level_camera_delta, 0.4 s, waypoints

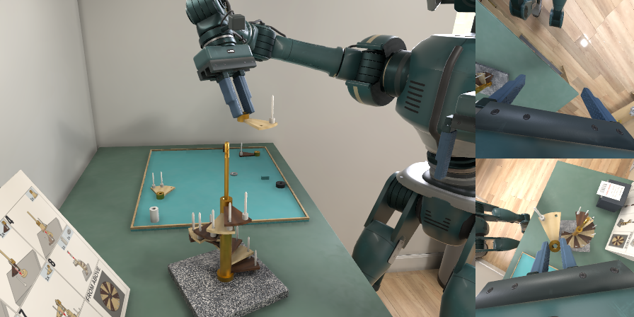R 12 165 668, 36 86 -37, -73 0 -68, 21. L 352 212 453, 0 100 0, 63 0 -78, 110. Base. Camera 504, 1 37 93, 100 -2 0

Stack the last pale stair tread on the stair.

R486497395501495502479 L500500500500500500500 B500500500
